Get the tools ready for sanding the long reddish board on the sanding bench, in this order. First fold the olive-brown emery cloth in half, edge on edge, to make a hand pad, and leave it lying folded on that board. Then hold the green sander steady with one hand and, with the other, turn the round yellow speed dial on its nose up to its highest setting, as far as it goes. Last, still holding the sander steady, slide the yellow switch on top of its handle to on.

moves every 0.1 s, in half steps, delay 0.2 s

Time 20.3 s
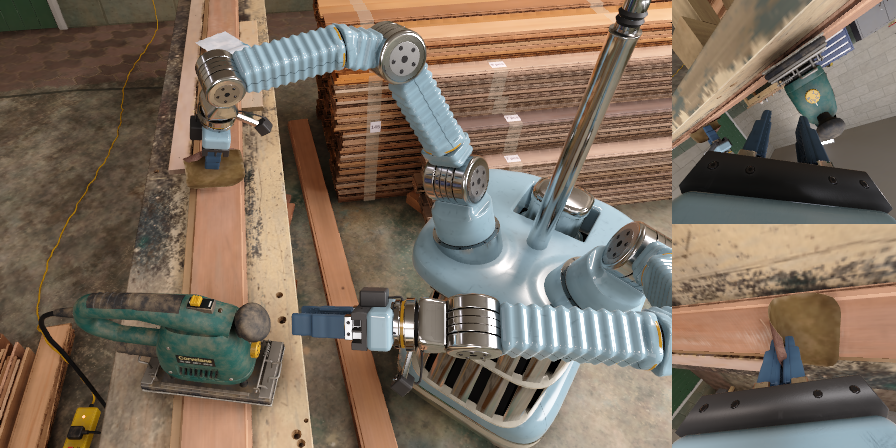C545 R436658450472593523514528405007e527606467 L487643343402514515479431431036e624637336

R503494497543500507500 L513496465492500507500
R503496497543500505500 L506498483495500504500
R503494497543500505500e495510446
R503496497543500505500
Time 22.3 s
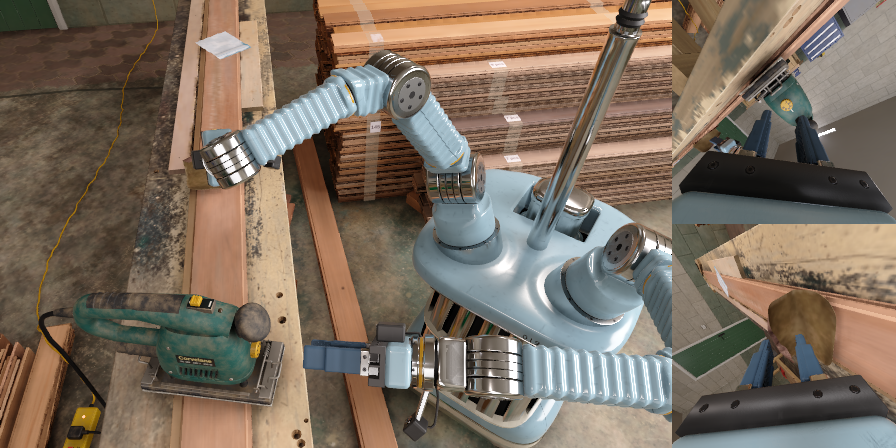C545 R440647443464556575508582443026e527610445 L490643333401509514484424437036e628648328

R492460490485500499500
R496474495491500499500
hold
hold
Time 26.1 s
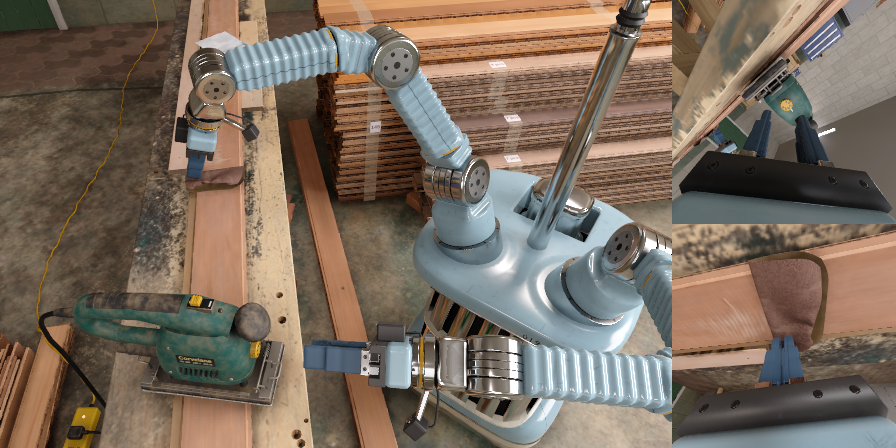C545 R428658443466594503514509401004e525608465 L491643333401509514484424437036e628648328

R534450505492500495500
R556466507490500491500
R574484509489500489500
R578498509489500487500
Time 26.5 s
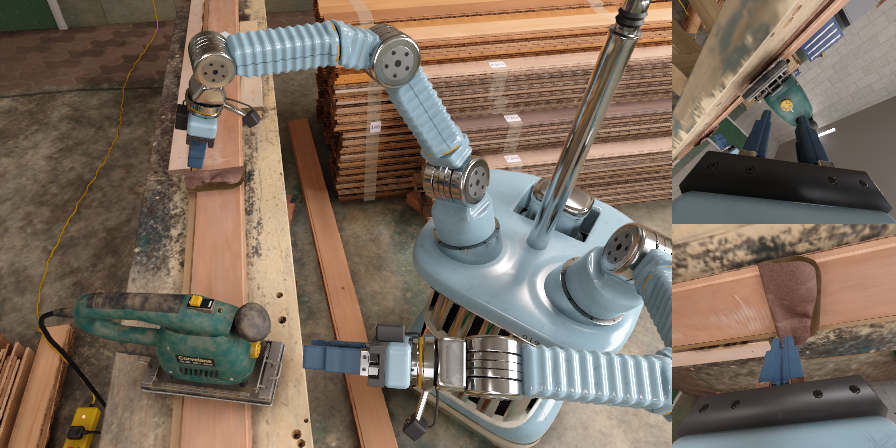C545 R431652444468595499514504401005e526607467 L490643333401509514484424437036e628648328

R569510508488500490500
R545528507491500493500
R520542503492500496500
R505542502495500498500
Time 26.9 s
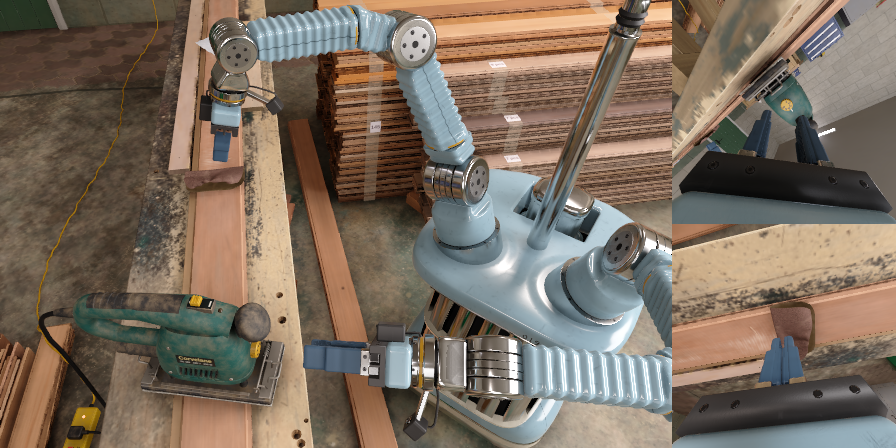C545 R444651446475597492514496401005e534604476 L490643333401509514484424437036e628649328

R503532501
R503516501
R502502499497500499497
R502486499495500498500
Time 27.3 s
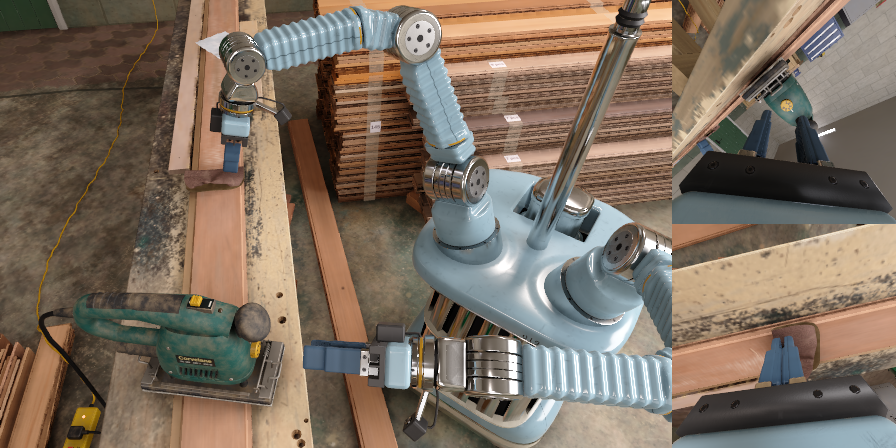C545 R446659446477597489514492401005e536604479 L490643333401509514484424437036e628649328

R502466499491500499507
R503448497485500499500
R505438492478500499500
R508440486473500497500
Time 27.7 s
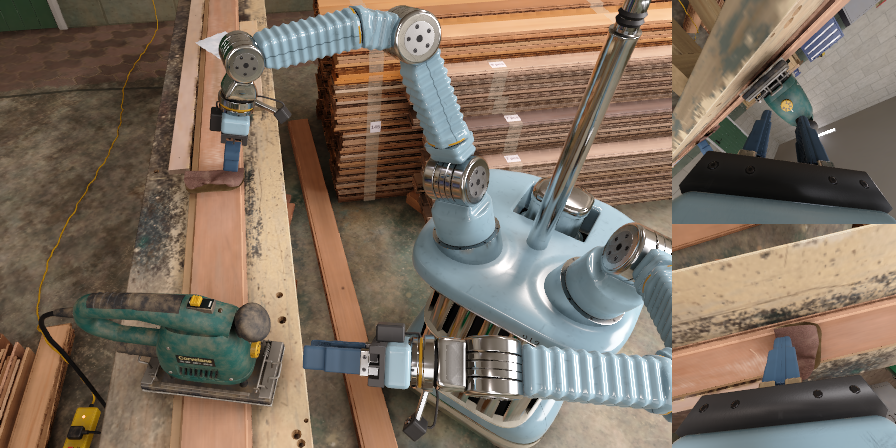C545 R446657446478596486514489402004e536604479 L490643333401509514484424437036e628649328

R508444482471500496500
R508454482473498495500
R506462483476500498500
R505476490485500499500
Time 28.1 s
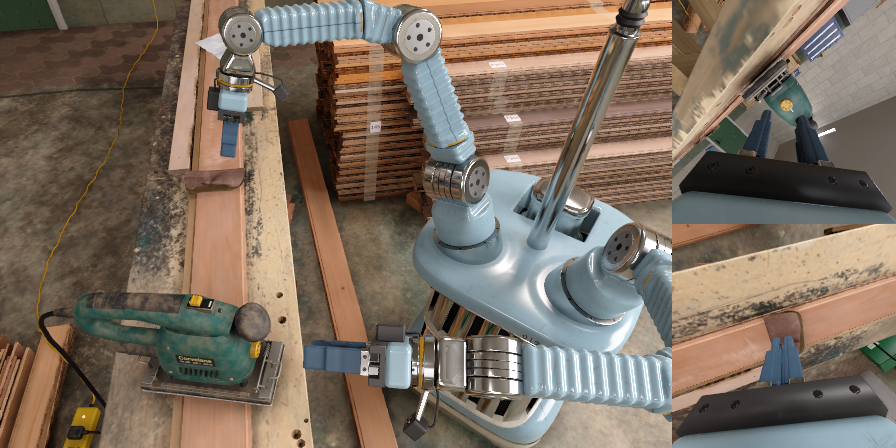C545 R447646444480593471514473405004e536604480 L490643333401509514484424437036e628648328

R503486497
hold
hold
R494504500509500497508
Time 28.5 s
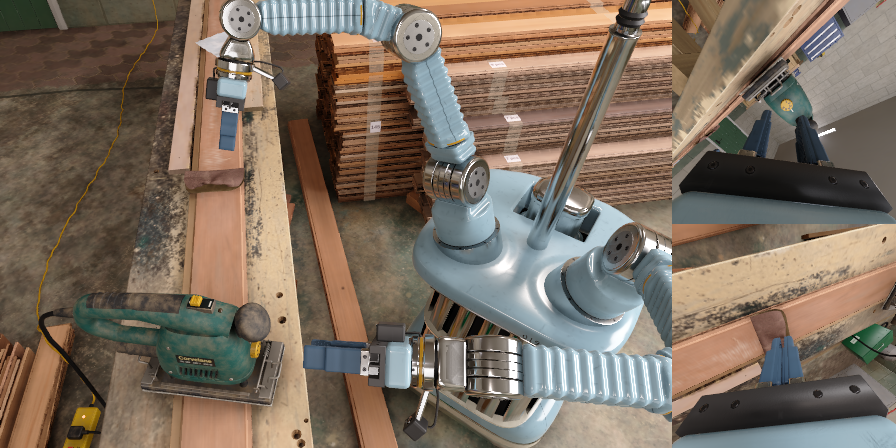C545 R448642441481590460513462408004e536604480 L490643333401509514484424437036e628649328

R483514500518498496500
R470524499527498492500
R463526499531498491500
R459526498533498490500
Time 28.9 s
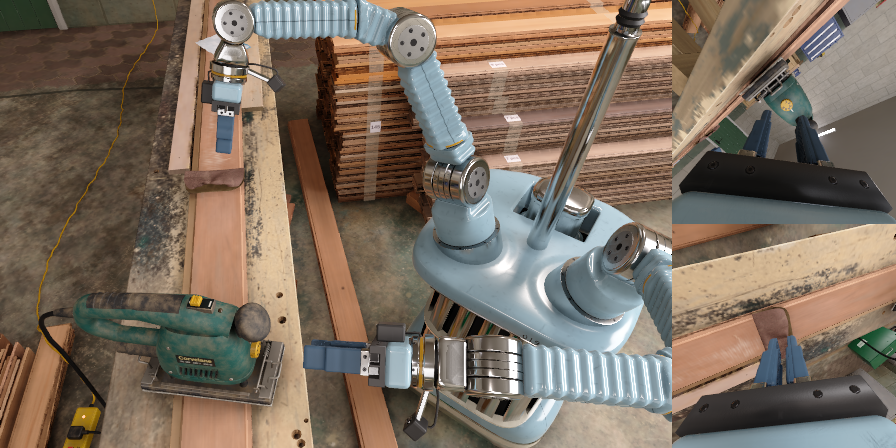C545 R445644441483593467513469406012e534604478 L490643333401509514484424437036e628648328

R460526500533496490500
R460528502533496492500
R466532500531498491500
R478534498521498494500
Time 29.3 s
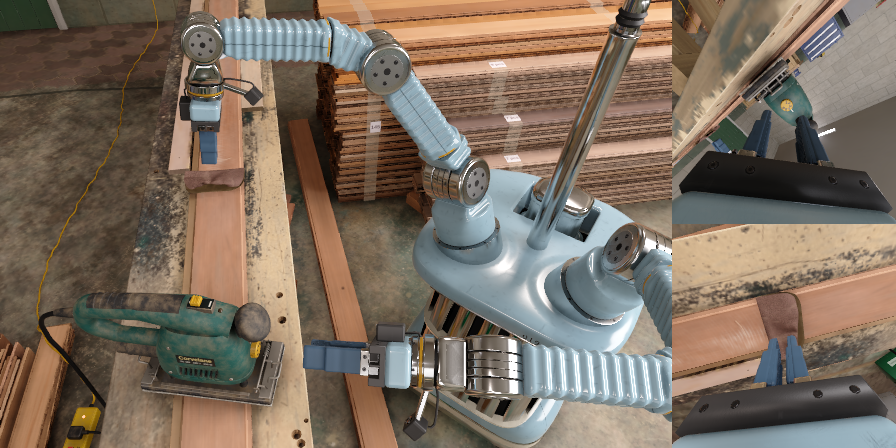C545 R437649441490599487514489402012e521610465 L490643333401509514484424437036e628648328

R492536496
R500530496
R502522495501500502504
hold
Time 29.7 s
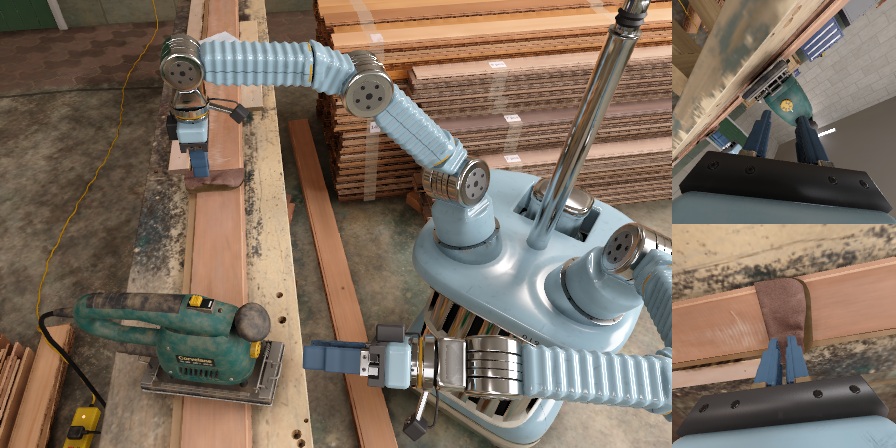C545 R433657441493600499515500401012e513616457 L490643333401509514484424437036e628648328

R504502499
hold
R502498499498500501504
R501498497
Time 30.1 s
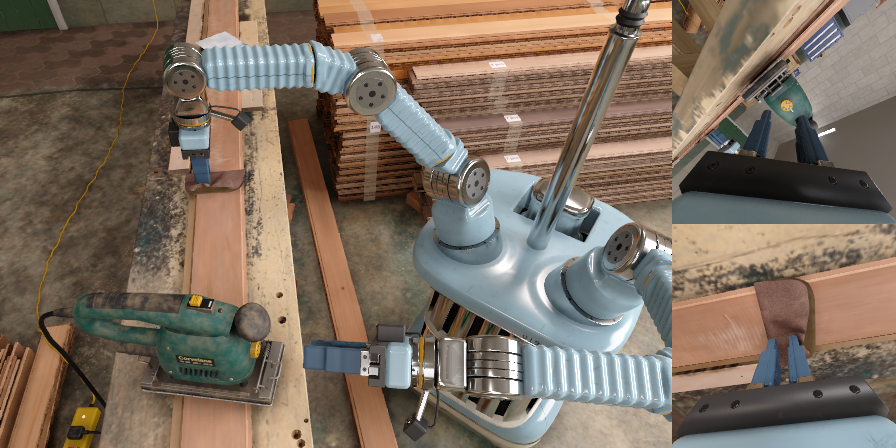C545 R433659440493600500515501401016e515615457 L490643333401509514484424437036e628648328

R502498495500500500504
hold
R504498494
R504498494
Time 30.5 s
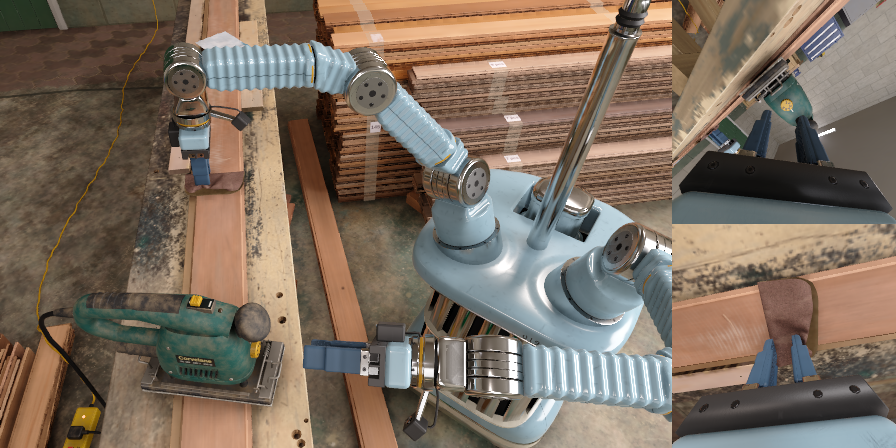C545 R433659440493600499515500401023e515615457 L490643333401509514484424437036e628648328

R504498492
hold
R501496497
R502478499
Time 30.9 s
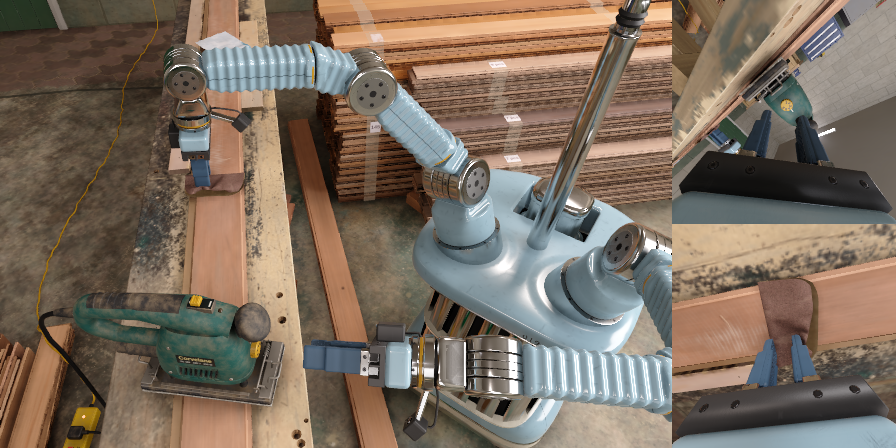C545 R434659439493600499515500401023e515615457 L490643333401509514484424437036e628648328

R503458497498500501517
R511436483498500507500
R517428466497500514500
R523426447498500522500
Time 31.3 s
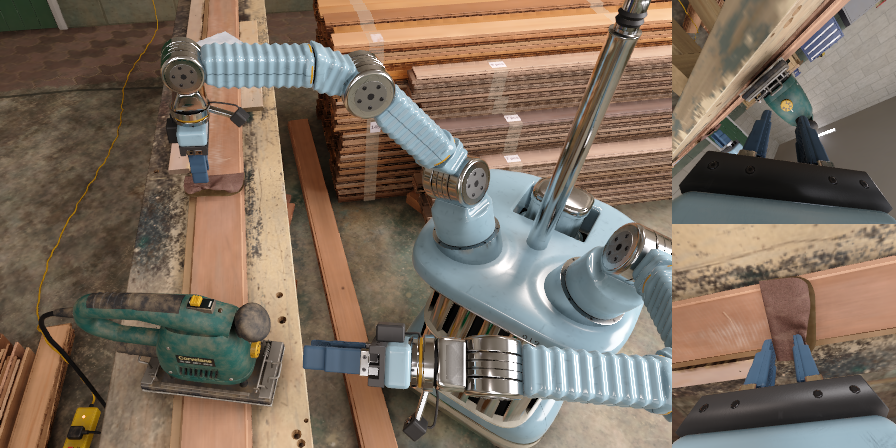C545 R434654438492600499515500401035e514616456 L490643333401509514484424437036e628648328

R523432442497500527500
R523444447498500524500
R518458461498500518500
R511474477497500510500
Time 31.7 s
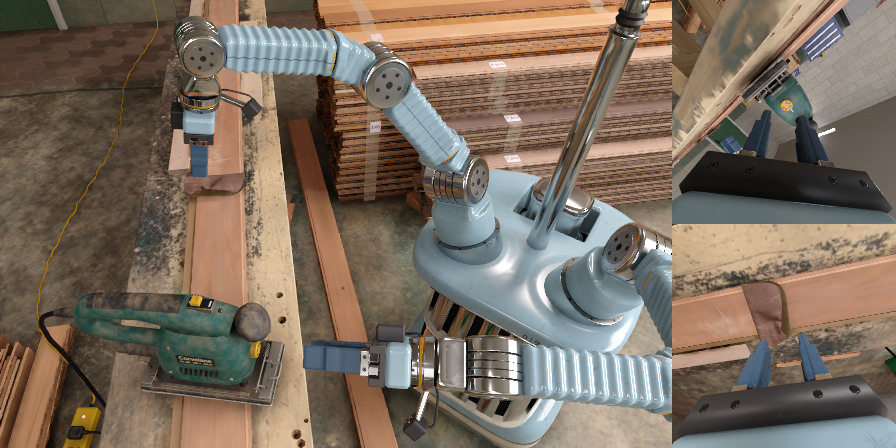C545 R437642429478598497515500401040e520611456 L490643333401509514484424437036e628648328

hold
hold
hold
R502496489494502500522
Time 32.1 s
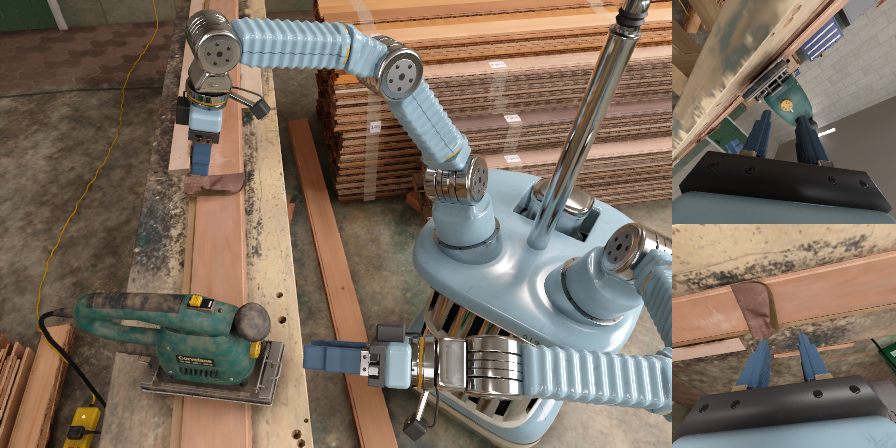C545 R439638425473596496514500401040e524609457 L490643333401509514484424437036e628648328

R503494473485504499500
R503492456474506499500
R501492446466508500500
R500490438462508501500
R502490435460510502500
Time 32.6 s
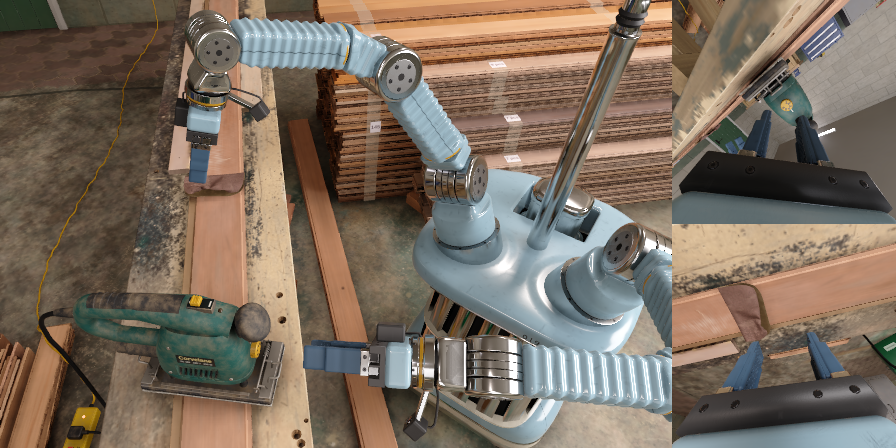C545 R439637420473596488512491401062e524609457 L490643333401509514484424437036e628648328

R503488435460510500500
R502488437460510500500
R502486437460508500500
R502488437460508502500
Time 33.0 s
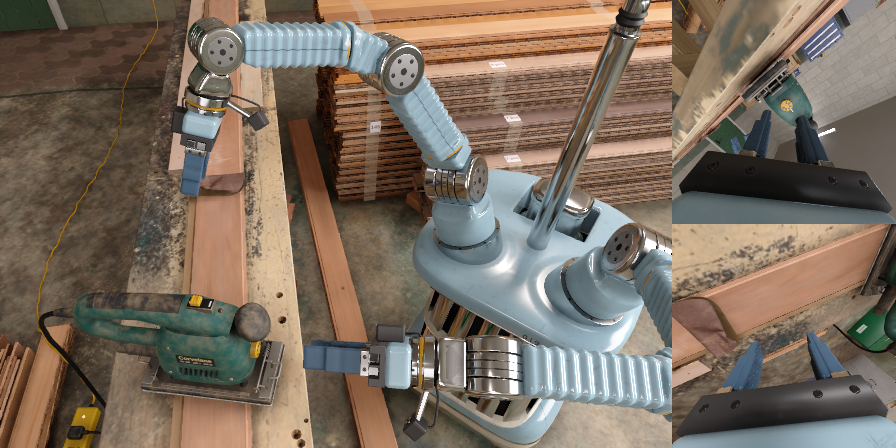C545 R439636408472590467506467406062e526608459 L490643333401509514484424437036e628648328

R500486438460508502500
R500486438460508502500
R500486438460508500500
R500484438460510500500
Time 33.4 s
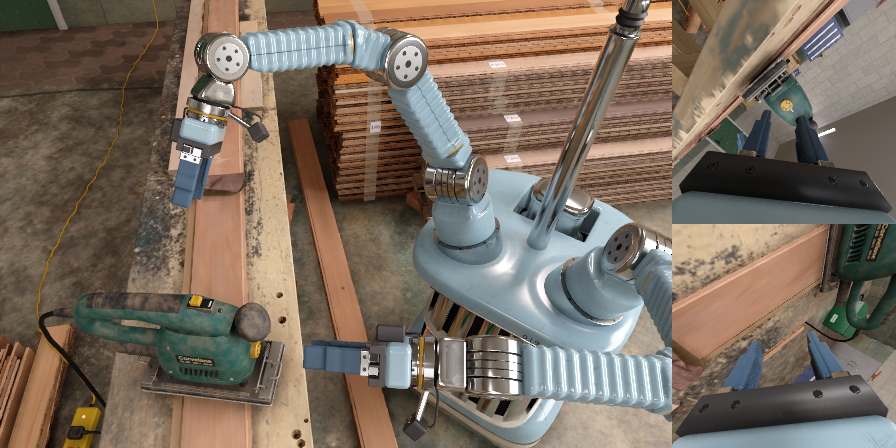C545 R439634396469578446501444417062e527606462 L490643333401509514484424437036e628648328

R500484438460510500500
R502484437460508500500
R502484442460508502500
R502482442460508502500
